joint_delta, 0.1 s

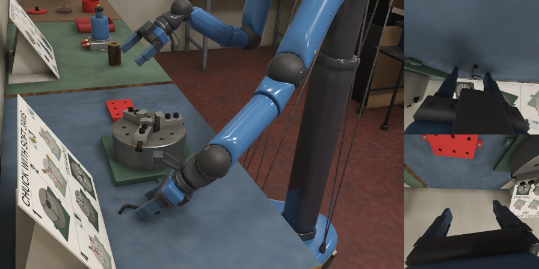R joints -15 3 116 0 -65 -8, 598 -78 229, 78 21 -58, -33 94 -11, 94. L joints 35 33 39 48 -60 94, 642 433 20, 61 -35 -71, 50 86 0, 60. Torso joints 783. Base. Camera 791 1252 685, -28 -83 -49, -96 29 6

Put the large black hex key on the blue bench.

R500499502500499500500 L501442651460452556500 B500500500
